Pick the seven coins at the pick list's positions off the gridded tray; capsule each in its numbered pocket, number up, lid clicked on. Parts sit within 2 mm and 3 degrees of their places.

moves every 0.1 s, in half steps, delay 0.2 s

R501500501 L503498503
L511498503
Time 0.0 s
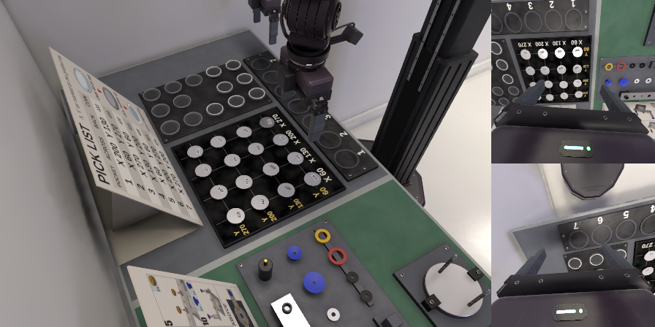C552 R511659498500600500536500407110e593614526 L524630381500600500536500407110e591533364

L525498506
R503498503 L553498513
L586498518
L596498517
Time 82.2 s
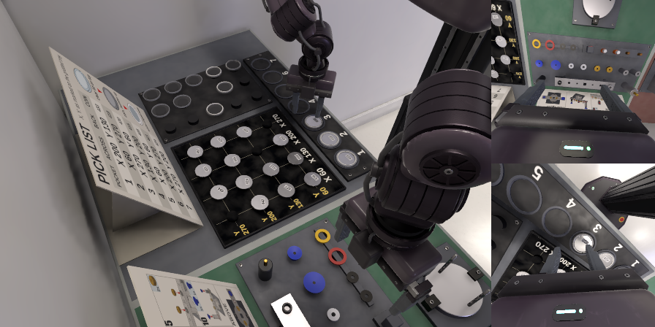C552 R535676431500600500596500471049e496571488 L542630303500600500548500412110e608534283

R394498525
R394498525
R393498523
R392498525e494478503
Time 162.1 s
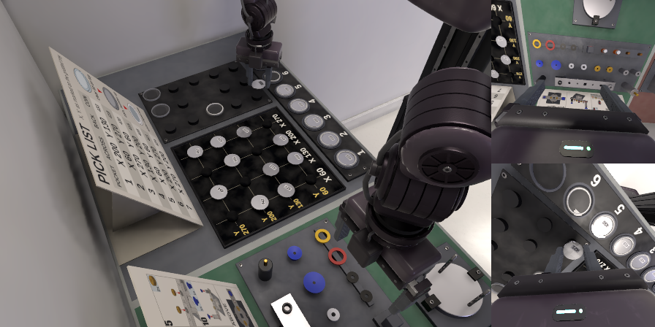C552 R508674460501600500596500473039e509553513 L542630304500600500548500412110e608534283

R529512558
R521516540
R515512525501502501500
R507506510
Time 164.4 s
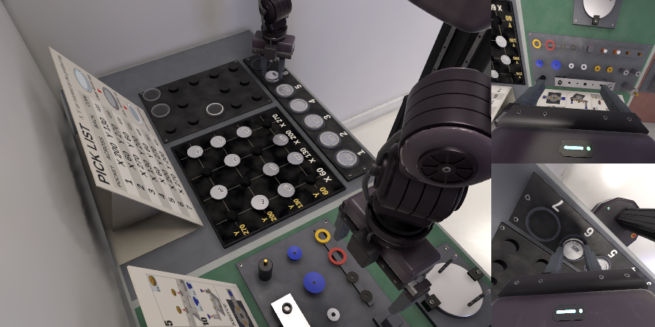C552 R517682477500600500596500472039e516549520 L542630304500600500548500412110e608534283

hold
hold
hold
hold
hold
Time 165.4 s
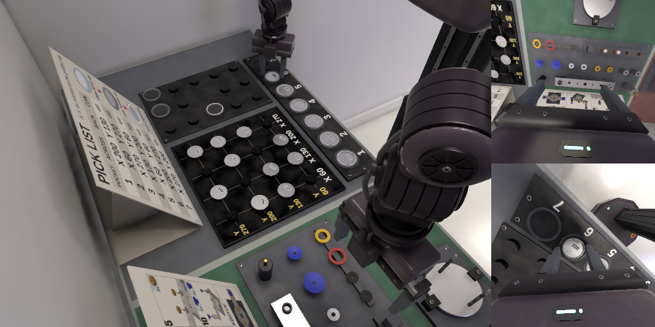C552 R517680477500600500596500472049e517548520 L542630304500600500548500412110e608534283

R426480465
R414488458
R409494456e455520463
R408498457e451520456
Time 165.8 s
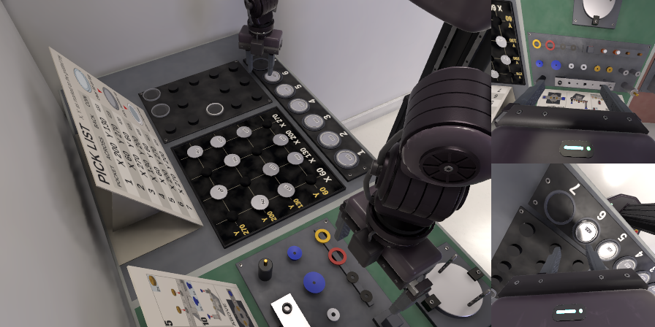C552 R505675472500600500596500472049e516547520 L542630304500600500548500412110e608534283

R408498457e452522452
R411498457e454518450
R411498457
R409498456
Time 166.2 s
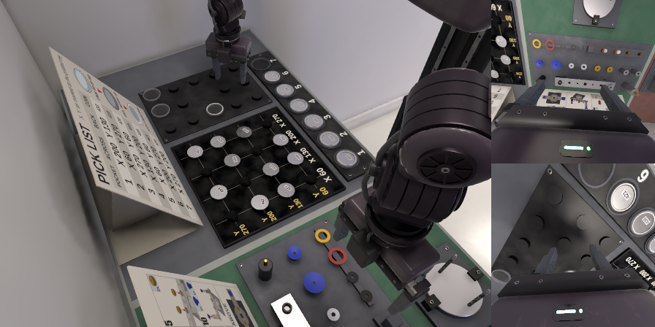C552 R484674462501600500596500472064e506552511 L542630304500600500548500412110e608534283

R409498456
R409498459
R411498460500502503500
R418500462
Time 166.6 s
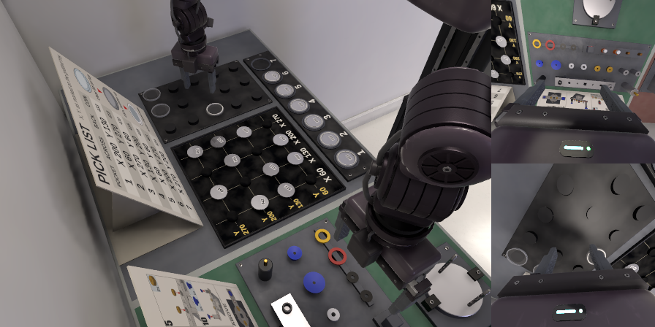C552 R463674453501600500596499472064e497556498 L542630304500600500548500412110e608535283

R428500464
R446504474
R462506483
R480506491
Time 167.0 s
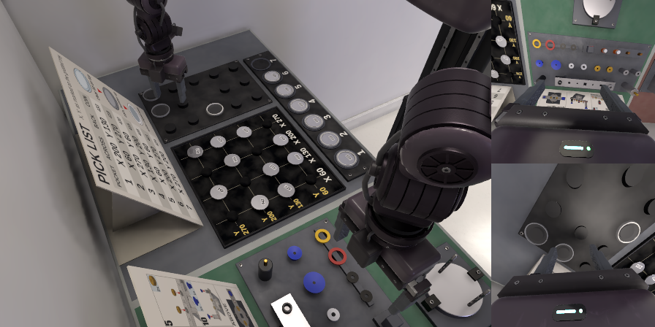C552 R444675444500600500596500471064e490560483 L542630304500600500548500412110e608535283

R492504497
hold
R501498501500500500500
hold
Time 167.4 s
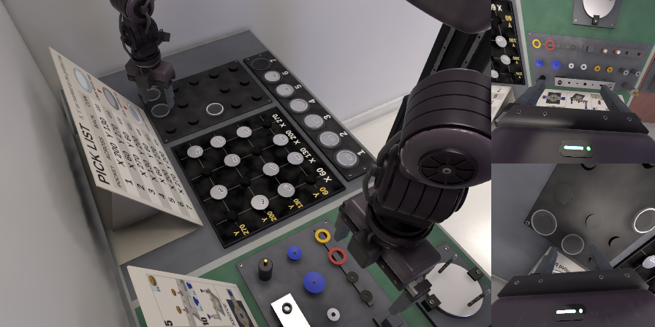C552 R438676441500600500596500471064e488563476 L542630304500600500548500412110e608535283

hold
R503512500
R503526500
R503526503e498514472
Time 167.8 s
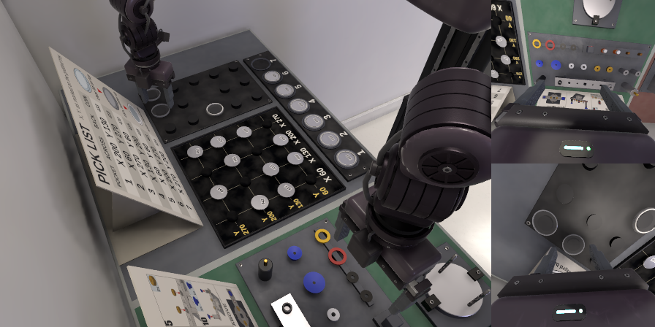C552 R438676442500600500596500471064e488563476 L542630304500600500548500412110e608535283

R503520503
R501510499
R504502502
hold
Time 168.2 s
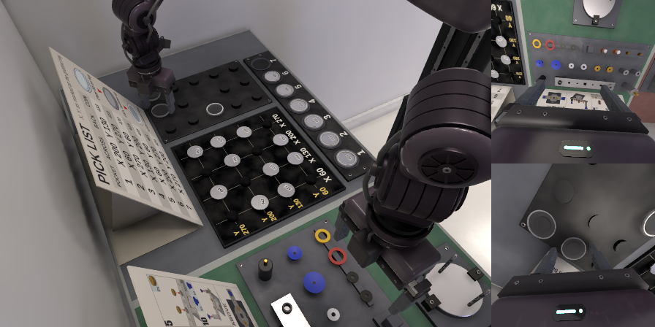C552 R438682442500600500596500471064e488565472 L542630304500600500548500412110e608534283

R501498501500500500478
hold
hold
hold
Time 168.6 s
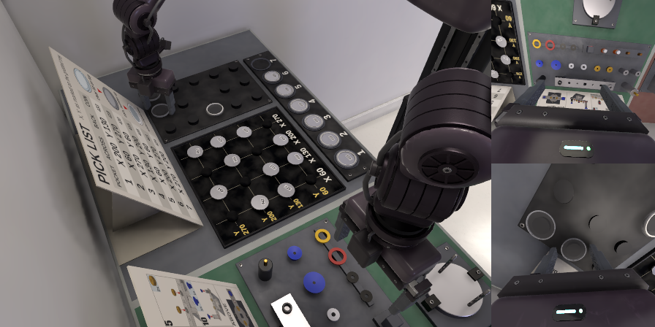C552 R438682442500600500596500471064e488566472 L542630304500600500548500412110e608534283

hold
hold
hold
hold
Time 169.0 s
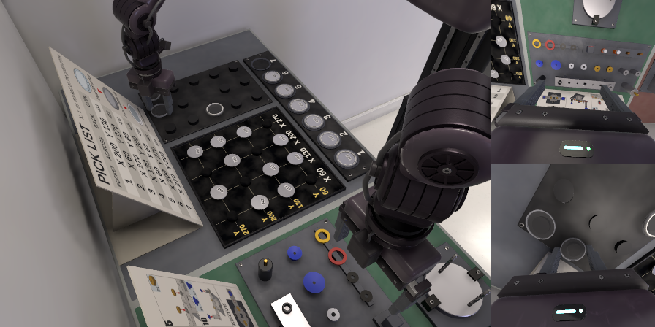C552 R438682442500600500596500471050e488566472 L542630304500600500548500412110e608534283

hold
hold
R504498502
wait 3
R504490502
R506482503
R515472508
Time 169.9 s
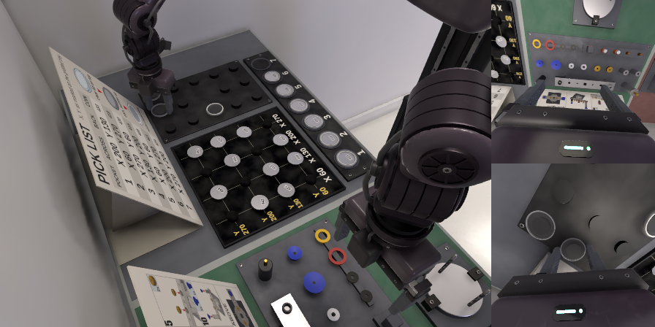C552 R438682442500600500596500471050e488566472 L542630304500600500548500412110e608534283

R532468514
R557470526
R579476538
R592486543
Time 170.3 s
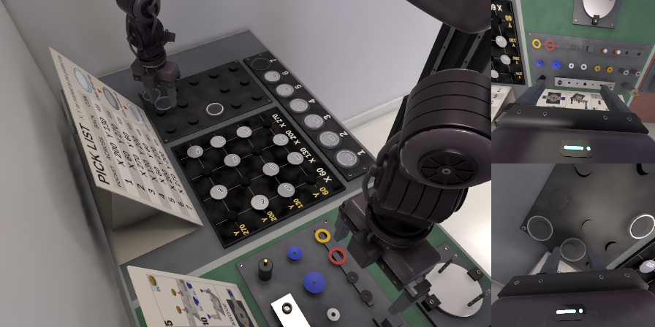C552 R443677444500600500596500471050e489562479 L542630304500600500548500412110e608534283

R595494543
R595498543e533478562
R596500541
R595498540
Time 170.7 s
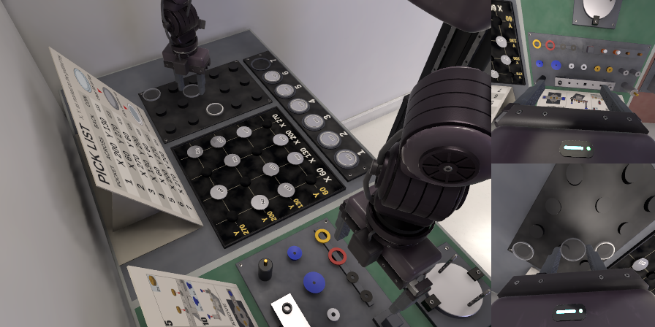C552 R463674453500600500596500471050e496557497 L542630304500600500548500412110e608534283

R595500543
R596500544
R596500544
R595498543
